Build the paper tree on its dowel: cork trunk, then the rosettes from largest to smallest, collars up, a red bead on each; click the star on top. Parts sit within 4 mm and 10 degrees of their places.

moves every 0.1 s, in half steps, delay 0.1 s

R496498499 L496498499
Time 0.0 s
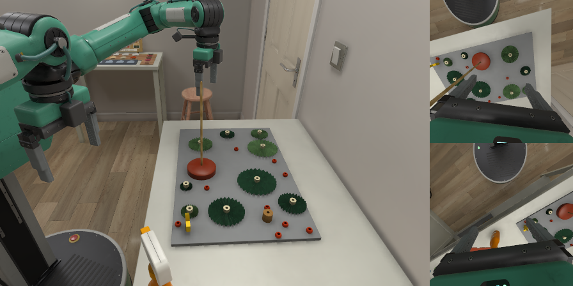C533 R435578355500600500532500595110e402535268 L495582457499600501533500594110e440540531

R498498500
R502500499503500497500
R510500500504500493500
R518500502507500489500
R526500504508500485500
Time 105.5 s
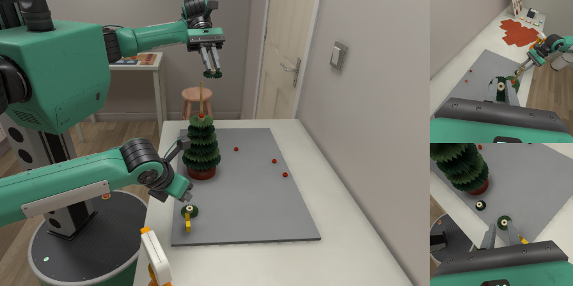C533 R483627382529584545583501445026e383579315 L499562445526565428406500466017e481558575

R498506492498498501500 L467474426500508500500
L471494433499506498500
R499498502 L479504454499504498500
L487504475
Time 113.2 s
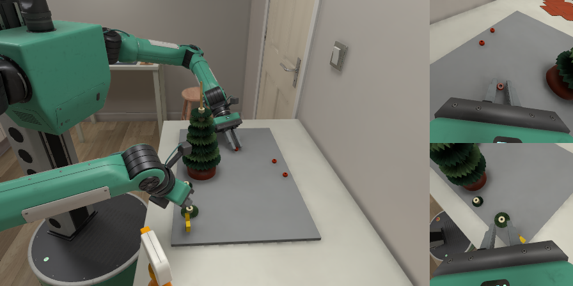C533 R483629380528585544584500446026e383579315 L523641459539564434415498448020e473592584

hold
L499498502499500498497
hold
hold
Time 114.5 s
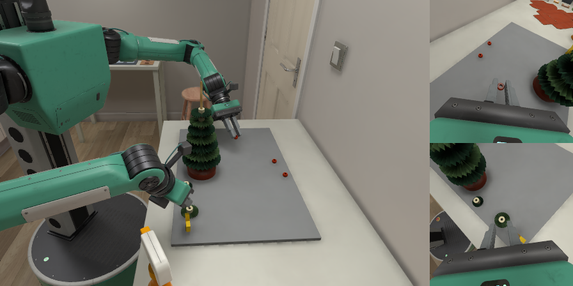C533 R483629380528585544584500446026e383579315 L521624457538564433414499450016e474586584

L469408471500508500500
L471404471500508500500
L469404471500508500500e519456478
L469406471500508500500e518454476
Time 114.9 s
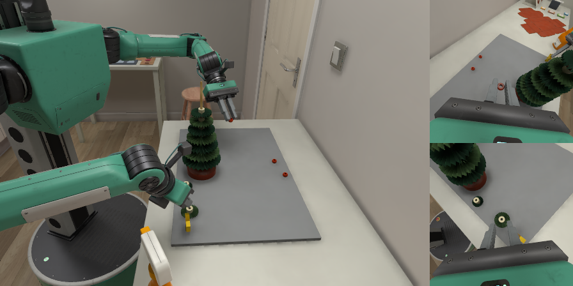C533 R483629380528585544584500446026e383579315 L513602450533564431410499456016e478575579

L469404471500508500500e518456474
L469406471500510500500
L469406471500510500500
L469406471500508500500
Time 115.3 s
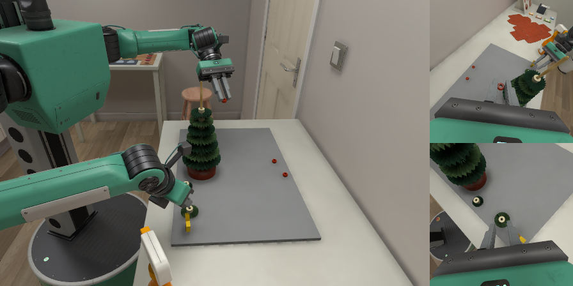C533 R483629380528585544584500446026e383579315 L508584444529565430408499461016e481568575

L469406471500508500500
L463410464500508500500e515452456
L458420460500508500500e514452453
L452448455500508500500
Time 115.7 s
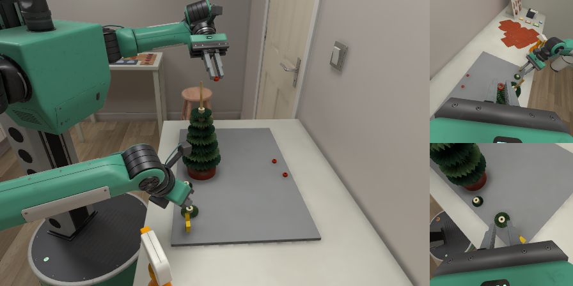C533 R483629380528585544584500446026e383579315 L501564437525565428406500467016e485558566

L452474453498508501500
R499498502 L461496465498506501500
L476506482
L488504495500502500500
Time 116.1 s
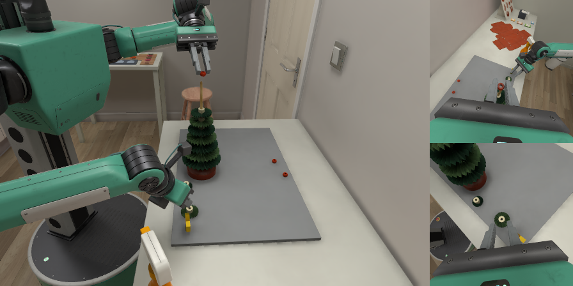C533 R483629380528585545584500446026e383579315 L492560428521565427404499471016e487553557

L496500501
hold
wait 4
L499500504
hold
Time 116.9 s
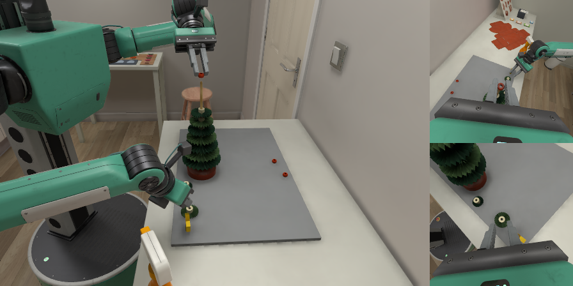C533 R483629380528585545584500446026e383579315 L491560428521565427404499472016e487553556

hold
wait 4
R501504504 L496504501
R505512509 L496512501
R509522516 L498520501
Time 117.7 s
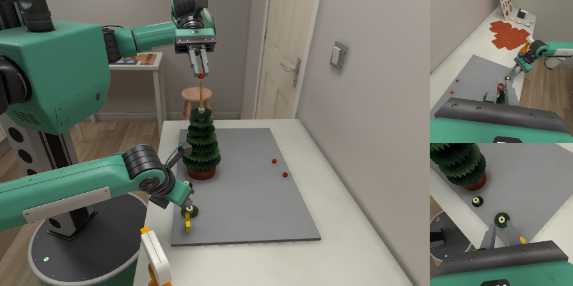C533 R483630381528585545584500446026e384580315 L491562428521565427404499472016e488554557

R510532520 L499522502
R512536522e524512510 L499528502
R512536522500500500497e526510512 L499540502
R509526516500500500496 L499554502
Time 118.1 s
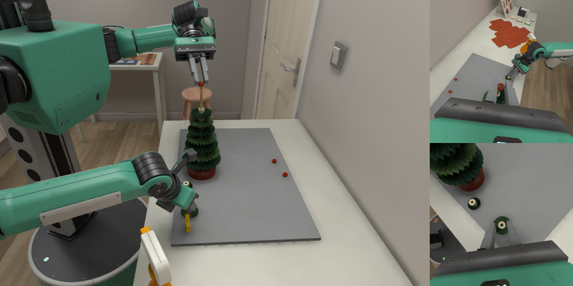C533 R486637384528585545584500446026e387582317 L491567428521565427404499472016e488556557

R503518512 L497566503
R501506504500500500497 L496560501
L498548501e500522506
R499496502499500498497 L499530502
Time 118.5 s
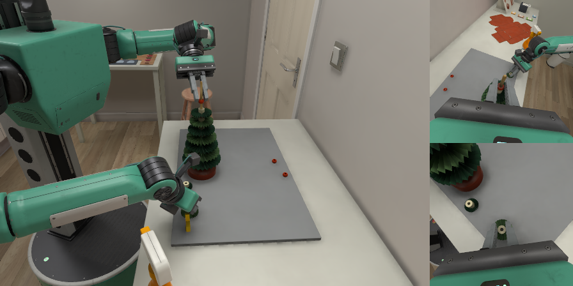C533 R487640386528585545584501446019e389584318 L491580428521565427404499472016e488563559

R499498502 L499516502
hold
R498498501 L498500501500500500515
hold
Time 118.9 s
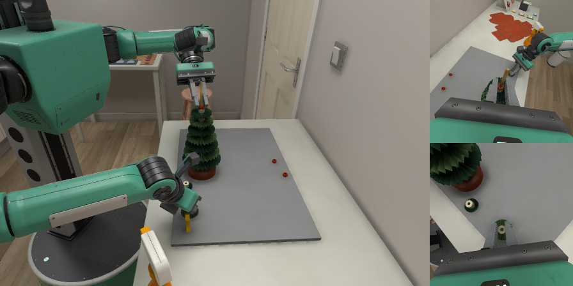C533 R487640386529585545584500446017e389584318 L491584428521565427404499472016e488565560

hold
L499498502
R499496502
R499486502
R499474502
